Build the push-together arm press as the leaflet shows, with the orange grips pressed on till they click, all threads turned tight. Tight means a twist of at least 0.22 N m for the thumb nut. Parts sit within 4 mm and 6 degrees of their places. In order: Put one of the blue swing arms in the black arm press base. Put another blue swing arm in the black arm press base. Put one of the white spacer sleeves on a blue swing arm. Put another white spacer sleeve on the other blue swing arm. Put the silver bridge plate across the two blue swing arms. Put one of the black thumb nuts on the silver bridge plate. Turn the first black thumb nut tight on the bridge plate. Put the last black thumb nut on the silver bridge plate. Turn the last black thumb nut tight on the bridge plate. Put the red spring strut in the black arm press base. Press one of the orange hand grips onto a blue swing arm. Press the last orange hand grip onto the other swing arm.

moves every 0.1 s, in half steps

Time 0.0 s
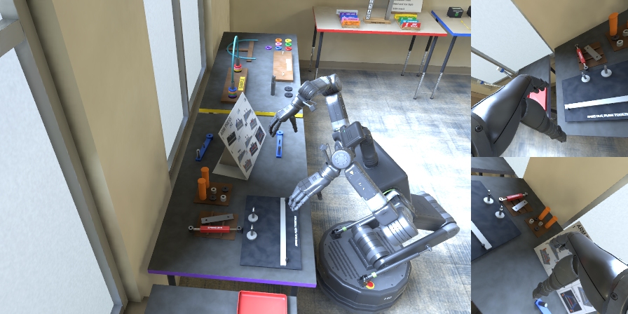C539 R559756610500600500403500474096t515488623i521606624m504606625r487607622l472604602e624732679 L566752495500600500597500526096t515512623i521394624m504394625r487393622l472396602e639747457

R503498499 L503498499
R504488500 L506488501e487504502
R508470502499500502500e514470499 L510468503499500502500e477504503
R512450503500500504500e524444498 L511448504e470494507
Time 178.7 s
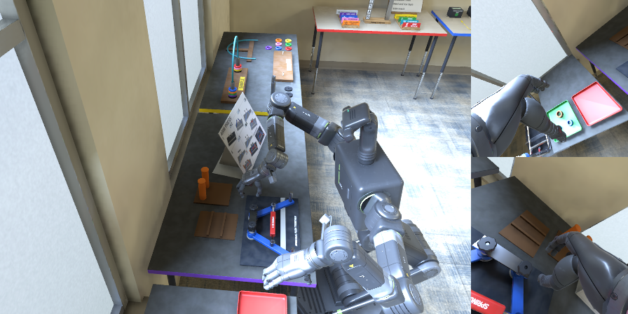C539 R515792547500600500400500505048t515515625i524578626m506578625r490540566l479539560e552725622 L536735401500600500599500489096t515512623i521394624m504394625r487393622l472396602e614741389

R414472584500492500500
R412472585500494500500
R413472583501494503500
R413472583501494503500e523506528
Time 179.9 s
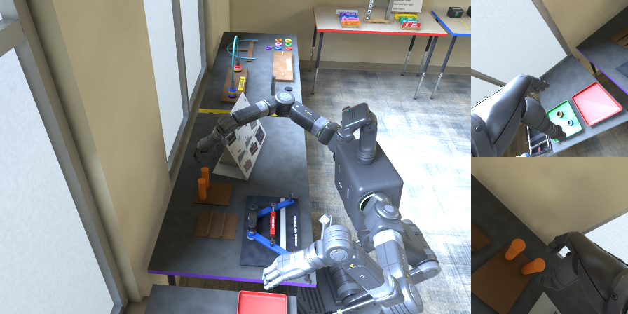C539 R466783591500600500400500492048t515515625i524578626m506578625r490540566l479539560e559732634 L536735402500600500599500489096t515512623i521394624m504394625r487393622l472396602e614741389

R491526511
hold
hold
hold
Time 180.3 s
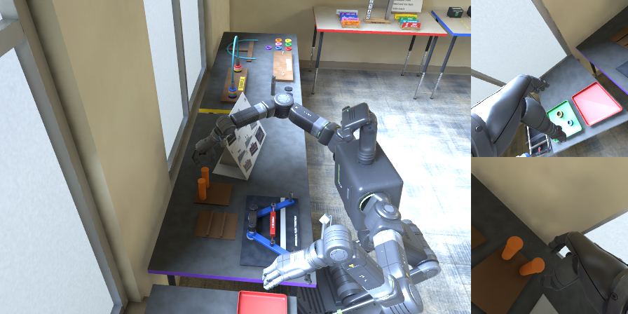C539 R465787593500600500400500491048t515515625i524578626m506578625r490540566l479539560e558734634 L537735402500600500599500489096t515512623i521394624m504394625r487393622l472396602e614741389

hold
R498514499
R495530497e491508492
R495548497e489514491
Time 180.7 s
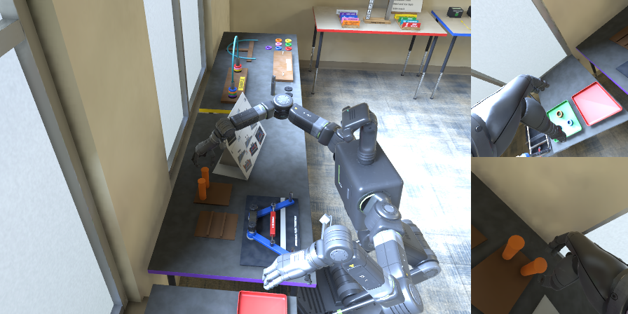C539 R464791592500600500400500492048t515515625i524578626m506578625r490540566l479539560e557735633 L537735402500600500599500489096t515512623i521394624m504394625r487393622l472396602e614741389

R496550500e491512492
R499546502e493516496
R502534501
R502518501
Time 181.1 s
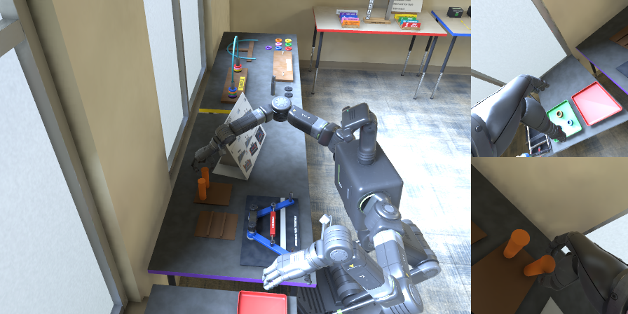C539 R464799592500600500400500491048t515515625i524578626m506578625r490540566l479539560e556738633 L536735402500600500599500489096t515512623i521394624m504394625r487393622l472396602e614741389

hold
hold
hold
Rt500503500i500496500m500497500
Rt500505500i500494500m500495500
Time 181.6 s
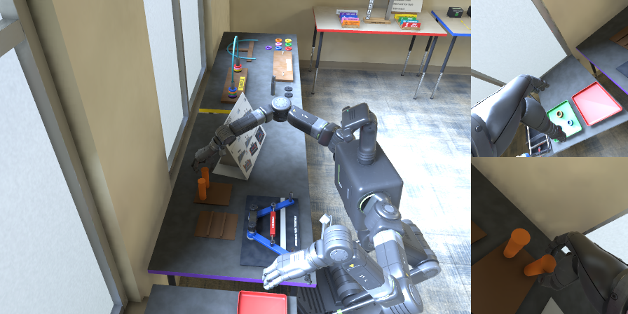C539 R464799592500600500400500491045t515516625i524576626m506577625r490540566l479539560e556738633 L536735402500600500599500489096t515512623i521394624m504394625r487393622l472396602e614741389

Rt500505500i500494500m500495500
Rt500505500i500493500m500495500
Rt500505500i500493500m500495500
Rt500505500i500493500m500495500
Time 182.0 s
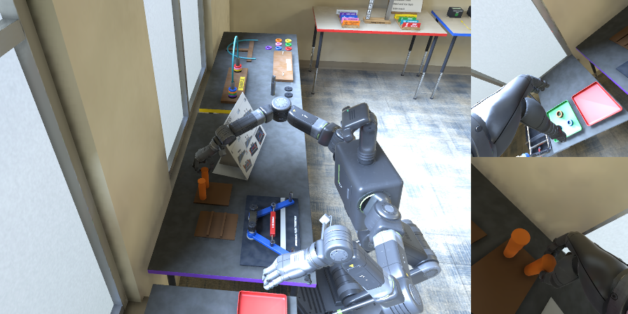C539 R464799592500600500400500491032t515522625i524567626m506570625r490540566l479539560e556738633 L536735402500600500599500489096t515512623i521394624m504394625r487393622l472396602e614741389

Rt500505500i500493500m500495500
Rt500500499i500498499m500495500
Rm500495500
Rm500495500
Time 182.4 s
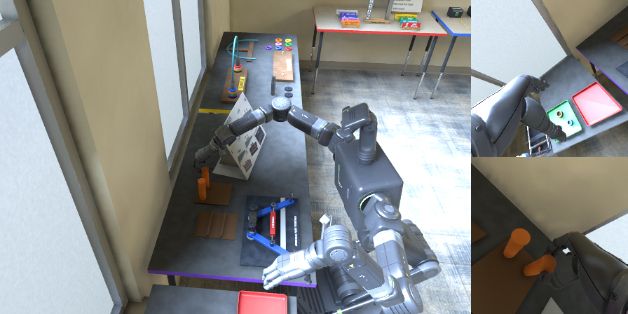C539 R464799592500600500400500491029t515521624i524566625m506565626r490540566l479539560e556738633 L536735402500600500599500489096t515512623i521394624m504394625r487393622l472396602e614741389

Rt501507499i499496499m500498499
Rt502521495i499490497m500493496r500501498l500500498
Rt503533490i498484495m499488494r500500497l500500497
Rt503536487i497482494m499485493r500500497
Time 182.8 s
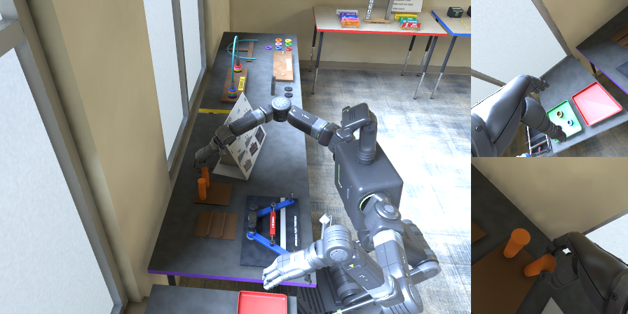C539 R464799592500600500400500491025t515524624i524564625m506564625r490540564l479539558e556738633 L536735402500600500599500489096t515512623i521394624m504394625r487393622l472396602e614741389

R502494501r500500497l501500497
R502480501i497481493m500484493r500500497
R502462501r500500497l501501498
R504444500500498500500r500500497l500500498
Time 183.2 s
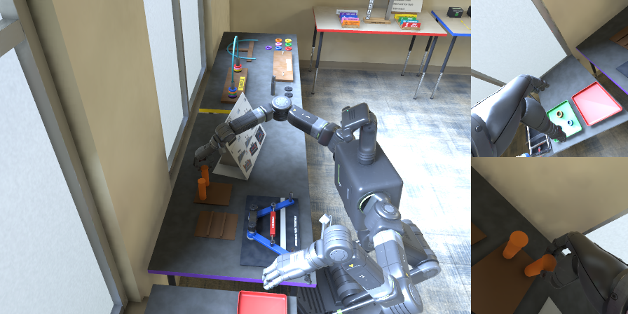C539 R464795592500600500400500491025t514524624i524565625m506564625r490540560l479540555e556737633 L536735402500600500599500489096t515512623i521394624m504394625r487393622l472396602e614741389

R511436497500494500500
R528436491500482500500r500501497l500500498
R548442487500470500500
R571452480500456500500e540488538
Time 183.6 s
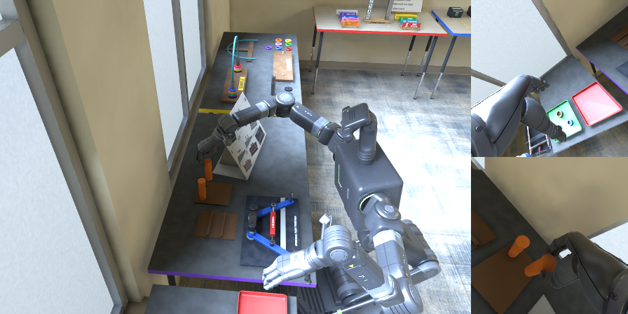C539 R470784590500600500403500478025t514524624i524565625m506564625r491541557l479540553e560734636 L536735401500600500599500489096t515512623i521394624m504394625r487393622l472396602e614741389

R587464476500446500500r499501499l500501499e546498544
R597474470500438500500e547502542
R601480468500436500500
R604480467500432500500r500502499l500501499
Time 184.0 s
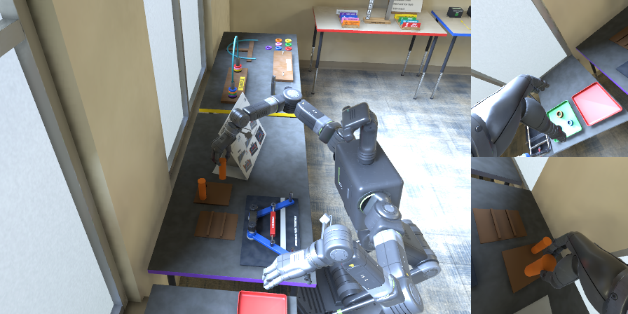C539 R485779585499600501416500446025t514524624i524565625m506564625r490542557l478541552e569734644 L536734402500600500599500489096t515512623i521394624m504394625r487393622l472396602e614741389

R608484467499432497500
R606484468499432497500
R606484468499432497500
R606484468498432499500
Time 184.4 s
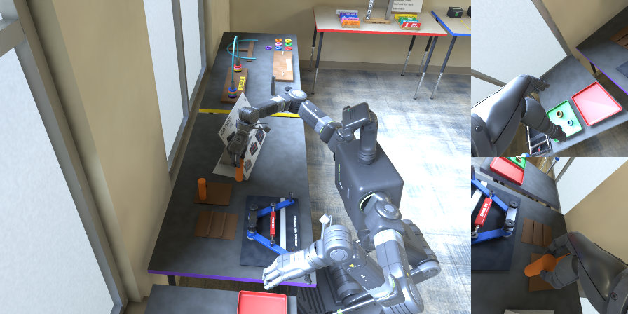C539 R508776578499600501453500412025t514524624i524565625m506564625r490543556l478542551e576737650 L536735402500600500599500489096t515512623i521394624m504394625r487393622l472396602e614741389

R607482466499432497500e518500513
R607482466499432497500
R607482466501432498500
R604484467500434500500
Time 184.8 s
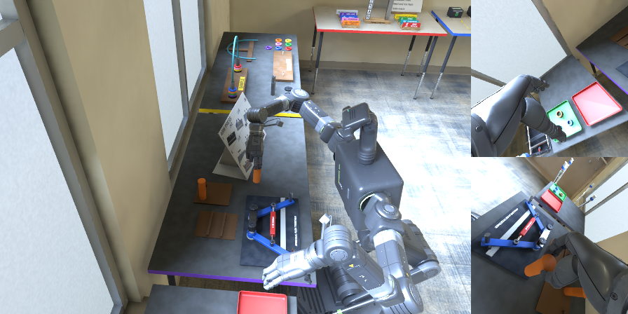C539 R528773572499600501496501400025t514524624i524565625m506564625r490543556l478542551e578737651 L536735402500600500599500489096t515512623i521394624m504394625r487393622l472396602e614741389

R604484467499434497500
R607482466499432497500e486488492
R607482466499432497500
R603488469501434498500
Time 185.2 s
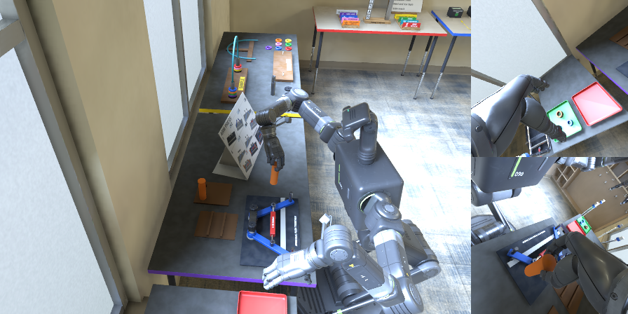C539 R548769565499600500540500408025t514524624i524565625m506564625r490543556l478542551e577736650 L536735402500600500599500489096t515512623i521394624m504394625r487393622l472396602e614741389

R597494470501438498500
R583508475501448498500
R565520481499458497500
R542536488499472497500e485504491
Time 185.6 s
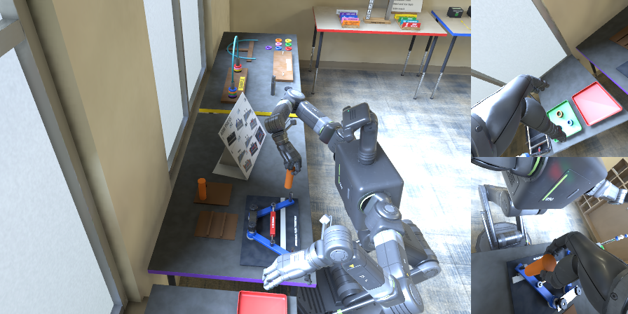C539 R563772561499600500568501427025t514524624i524565625m506564625r490543556l478542551e572735647 L537735401500600500599500489096t515512623i521394624m504394625r487393622l472396602e614741389

R525540494499486497500
R510528499500496500500
R504510500
hold
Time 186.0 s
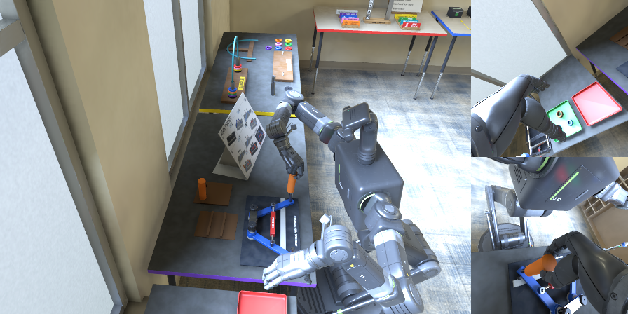C539 R565777560500600500571501429025t514524624i524565625m506564625r490543556l478542551e571736646 L537735402500600500599500489096t515512623i521394624m504394625r487393622l472396602e614741389

hold
R503502499499500497500
R505506499501500494500
R505512499
R503514499
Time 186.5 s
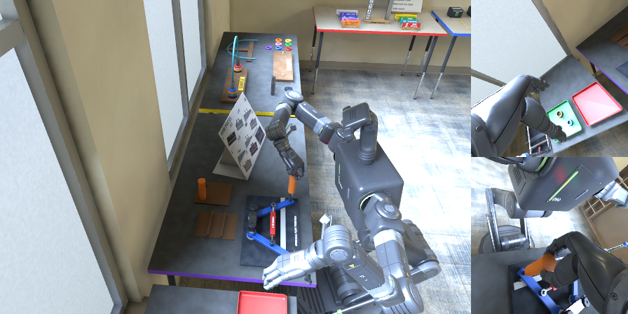C539 R566778559503600501571499429025t514524624i524565625m506564625r490543556l478542551e570737646 L537735401500600500599500489096t515512623i521394624m504394625r487393622l472396602e614741389

R502514501
R502514501
R502514501
R502514501
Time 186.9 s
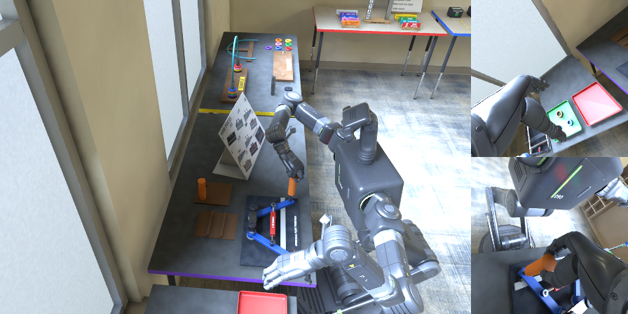C539 R566781559502600501571499429025t514524624i524565625m506564625r490543556l478542551e570738646 L537735401500600500599500489096t515512623i521394624m504394625r487393622l472396602e614741389

hold
hold
R501500503
hold
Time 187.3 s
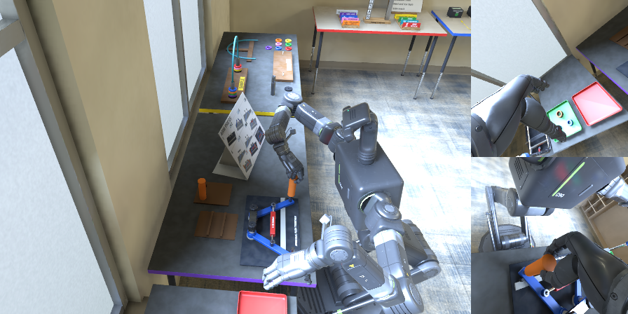C539 R566783559502600501571499429025t514524624i524565625m506564625r490543556l478542551e570739646 L537735401500600500599500489096t515512623i521394624m504394625r487393622l472396602e614741389

hold
R502498501
R502500501
R502512501
R502528504
R502540504
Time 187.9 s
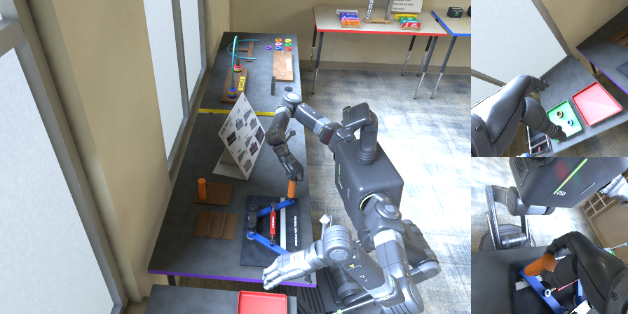C539 R566785559503600501571499429025t514524624i524565625m506564625r490543556l478542551e570740646 L537735401500600500599500489096t515512623i521394624m504394625r487393622l472396602e614741389

R501542503
R501538503
R501530503e500506500
R501522503
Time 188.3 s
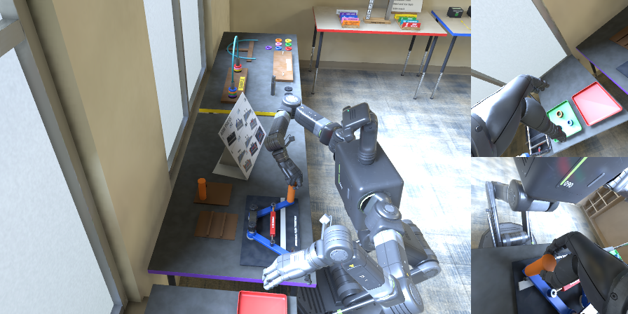C539 R566793560503600501571499429025t514524624i524565625m506564625r490543556l478542551e570743646 L536735401500600500599500489096t515512623i521394624m504394625r487393622l472396602e614741389

R501520503
R501526503
R501530503
R500530504
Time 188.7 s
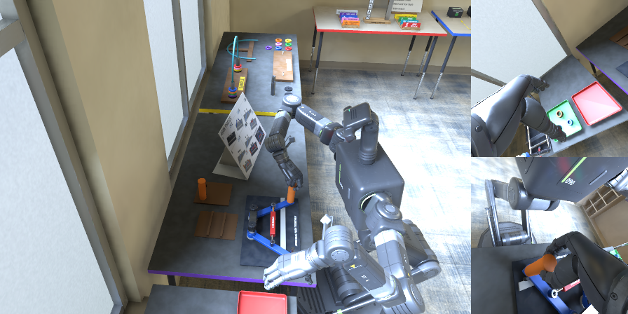C539 R566794559502600501570499429025t514524624i524564625m506563624r490543556l478542551e570743646 L537735401499600500599501489096t515512623i521394624m504394625r487393622l472396602e614741389

hold
hold
R499514506
R499502506
R498494503
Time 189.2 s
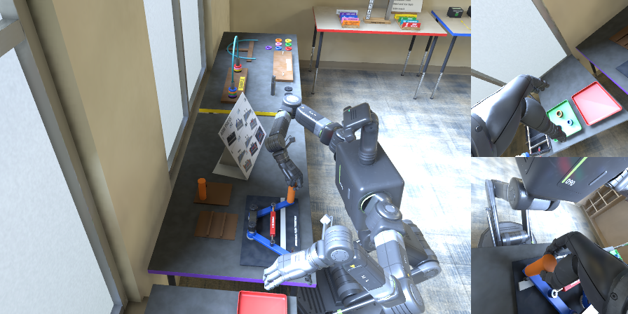C539 R566793559502600501571499429025t514524624i524564625m506563624r490543556l478542551e570743646 L537735401500600500599500489096t515512623i521394624m504394625r487393622l472396602e614741389

R498490503
R501490503
hold
hold
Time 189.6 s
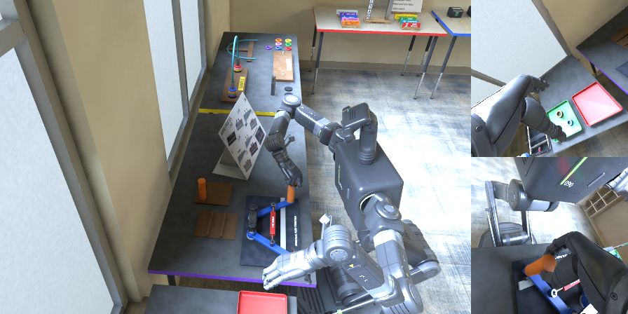C539 R566793560503600501570499429025t514524624i524564625m506564625r490543556l478542551e570743646 L536735402500600500599500489096t515512623i521394624m504394625r487393622l472396602e614741389

hold
R501500503t503527492i498486496m499488495
R501504503500498500500t501509498i499495499m500496499
R501504503t500499500i500501500m500501500
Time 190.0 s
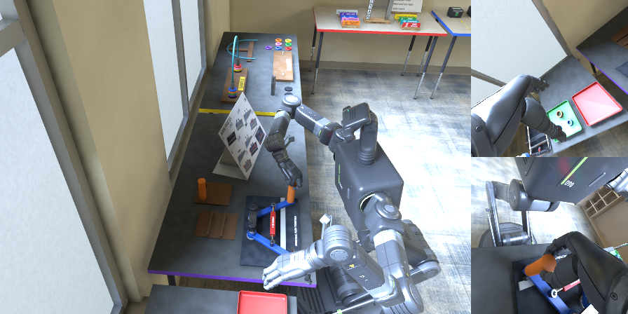C539 R566793560503600501571499430026t514523624i524565626m506564625r490543556l478542551e570743646 L537735401500600500599500489096t515512623i521394624m504394625r487393622l472396602e614741389

R502502501t500499500
Rt500498500i500501500m500502500
Rt500498500i500502500m500502500
R501500503t500495500i500506500m500506500r500499501l500499501
R501496503t500492500i500513499m500512500r500499502
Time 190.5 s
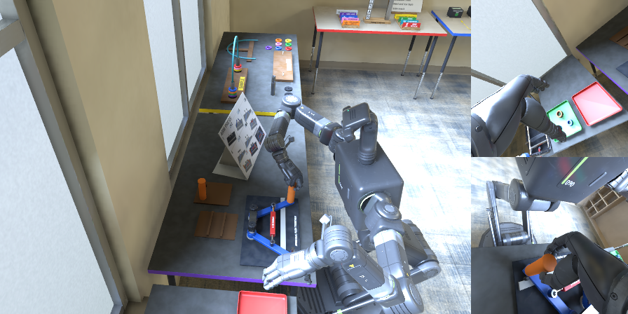C539 R566793560503600501571499430036t514519624i524570626m506570625r490543556l478541551e569743646 L537735401500600500599500489096t515512623i521394624m504394625r487393622l472396602e614741389

R501476503500502500500t501495500i500510500r500498506l501498505
R502454501m500506500r500499504l501499504e503478499
R497438501i500501500r500497504l501498504e503472502
R489436503500506500500r500498504l501499503e504472500
